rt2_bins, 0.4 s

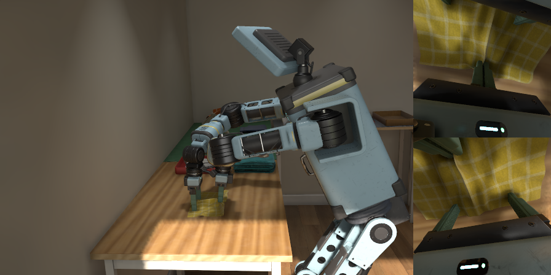R 530 -93 795, 1 -1 -100, 1 100 -1, 109. L 430 -111 801, 12 0 -99, 0 -100 0, 2. Base. Camera 263 1467 1430, 13 -97 -22, -99 -12 -6

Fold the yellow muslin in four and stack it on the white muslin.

0 128 125 140 129 128 128 53 128 128 128 128 128 128 255 128 128 128
